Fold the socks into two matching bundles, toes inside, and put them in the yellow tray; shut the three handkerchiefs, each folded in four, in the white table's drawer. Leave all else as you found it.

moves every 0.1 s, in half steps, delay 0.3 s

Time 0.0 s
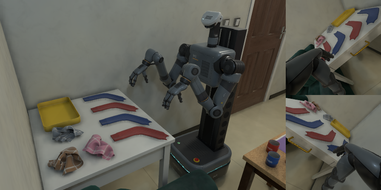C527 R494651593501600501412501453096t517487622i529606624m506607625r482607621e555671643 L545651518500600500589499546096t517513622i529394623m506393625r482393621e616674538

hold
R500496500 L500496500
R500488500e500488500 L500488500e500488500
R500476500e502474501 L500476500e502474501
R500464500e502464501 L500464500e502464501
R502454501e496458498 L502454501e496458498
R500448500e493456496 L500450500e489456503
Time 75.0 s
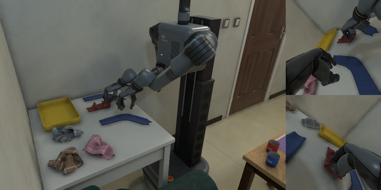C527 R444662545482598496405482476000t516542621i524557625m506559626r487550621e533630620 L479645498500600500598500478028t517476623i526431625m506431625r485430621e550548432

hold
R500500500500500500500
hold
R500500500
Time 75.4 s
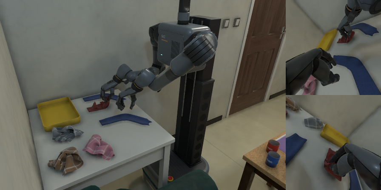C527 R442659545491600497404490473000t516542622i524556625m506558626r487550621e529631618 L479645498500600500598500478028t517476623i526431625m506431625r485430621e550548432

hold
R496498500502498497500
R490494496502494492500
R485492493506490487500
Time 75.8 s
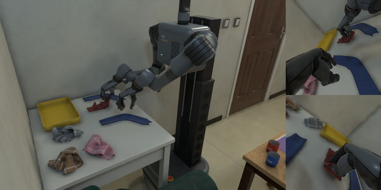C527 R442659545491600497404490473000t516542621i524556625m506558626r487549621e529631618 L479645498500600500598500478028t517476623i526431625m506431625r485430621e550548432

R482490491508488484500
R479490489507486481500
R477490488507486481500
R477492488507486481500
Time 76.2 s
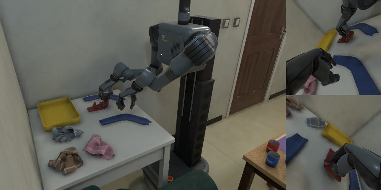C527 R440658544500600501406500466000t516542621i524556625m506558626r487549621e521632616 L479645498500600500598500478028t517476623i526431625m506431625r485430621e550548432

R479494489507486481500
R480496487509484482500
R478500486510484483500
R477502488510484483500
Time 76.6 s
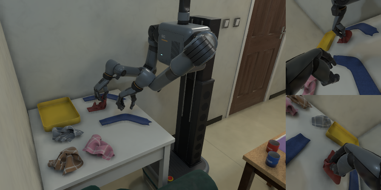C527 R435656541514599507411516457000t516542621i524556625m506558626r487549621e509632610 L479645498500600500598500478028t517476623i526431625m506431625r485430621e550548432

R477502488510486483500
R476506485512486484500
R476508485511484486500
R481506488508486486500
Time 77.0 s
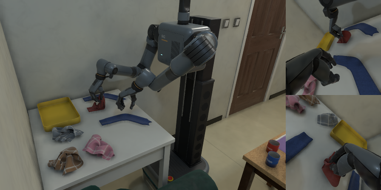C527 R431656539526595517420531448000t516542622i524556625m506558625r487549621e497630604 L479645498500600500598500478028t517476623i526431625m506431625r485430621e550548432

R486506492506490490500
hold
R498500499
R500498500500500500500
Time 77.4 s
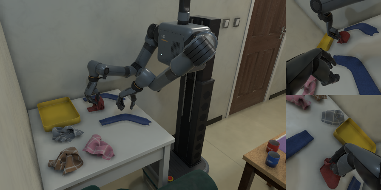C527 R427658537533591526429542444000t516542622i524556625m506558625r487549621e489627600 L479645498500600500598500478028t517476623i526431625m506431625r485430621e550548432

hold
R500500500
hold
hold
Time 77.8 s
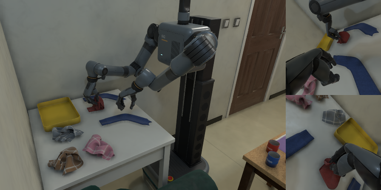C527 R426658536534590527430543443000t516542622i524556625m506558625r487549621e488626598 L479645498500600500598500478028t517476623i526431625m506431625r485430621e550548432

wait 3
R497502498501498498500
R493502496503498495500
R491502495503498495500
R490506494505496496500
R490506494505496496500
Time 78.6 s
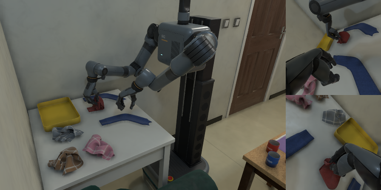C527 R426658536534590528431544443000t516542622i524556625m506558625r487549621e487626598 L479645498500600500598500478028t517476623i526431625m506431625r485430621e550548432

R491506495503496495500
R491504495503496495500
R491506495505496496500
R491508495505496496500
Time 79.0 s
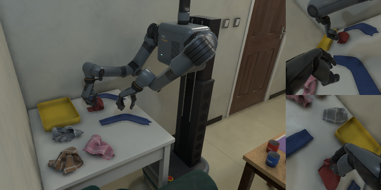C527 R424659535537587532434549443000t516542622i524556625m506558625r487549621e483623595 L479645498500600500598500478028t517476623i526431625m506431625r485430621e550548432

R491508495506496494500
R491506495503498495500
R493506496503498495500
R492508498505498496500
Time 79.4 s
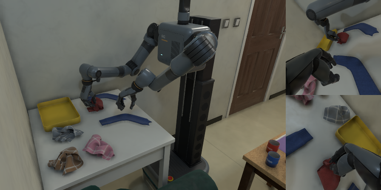C527 R422661534539585536438553443000t516542622i524556625m506558625r487549621e480621592 L479645498500600500598500478028t517476623i526431625m506431625r485430621e550548432

R493510496504498498500
R495510497502498497500
R495508497502498497500
R495510497504498498500
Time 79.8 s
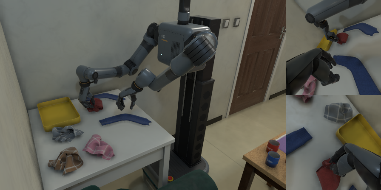C527 R420662533542582540441557443000t516542622i524556625m506558625r487549621e478619589 L479645498500600500598500478028t517476623i526431625m506431625r485430621e550548432

R495510497504498498500
hold
hold
hold
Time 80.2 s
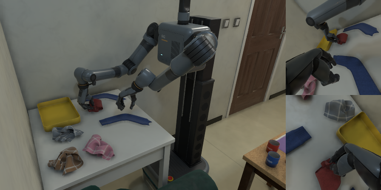C527 R420664533543580542443560444000t516542622i524556625m506558625r487549621e476618587 L479645498500600500598500478028t517476623i526431625m506431625r485430621e550548432

hold
Rt505529485i498479490m500487494r500501500
R498498499t503515494i499489495m500494497r499506500
Rt501496501i500503499m500503499r499511501
R498498499t500488502i501508500m500507499r499515501
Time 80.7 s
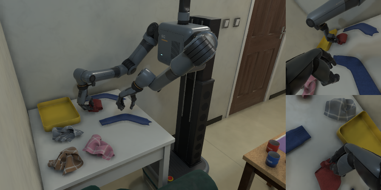C527 R419665533543580542443560444000t516542622i524556625m506558625r487549621e476618587 L479645498500600500598500478028t517476623i526431625m506431625r485430621e550548432

R498496499t500486502i501509500m500507499r499511500
R497496498t500487502i501508500
Rt500495501i500503500m500502500
R498496499t501500500i500499500
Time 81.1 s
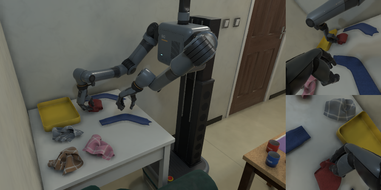C527 R419665532543580542443561444009t517535623i525561625m506562625r486561622e475617587 L479645498500600500598500478028t517476623i526431625m506431625r485430621e550548432

Rt500502499m500499500
Ri500499500
Rt500501500
hold
